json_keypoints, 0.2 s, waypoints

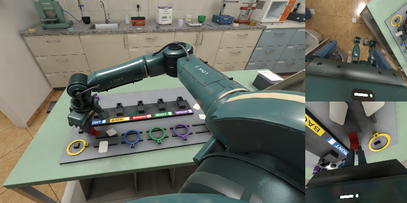R 517 -102 39, 18 13 -98, -58 81 0, 11. L 362 206 285, 0 0 -100, 0 -100 0, 110. Base. Head -43 40. Camera 91 -58 464, 56 -52 -64, -68 -73 0
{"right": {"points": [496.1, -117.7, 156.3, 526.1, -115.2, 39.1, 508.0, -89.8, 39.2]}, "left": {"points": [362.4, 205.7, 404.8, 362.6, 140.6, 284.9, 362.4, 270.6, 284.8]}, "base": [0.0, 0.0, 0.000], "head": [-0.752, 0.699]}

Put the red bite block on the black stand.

{"right": {"points": [495.9, -117.5, 162.3, 522.8, -110.8, 45.2, 511.3, -94.2, 45.2]}, "base": [-0.2, 0.1, 0.000], "head": [-0.749, 0.698]}
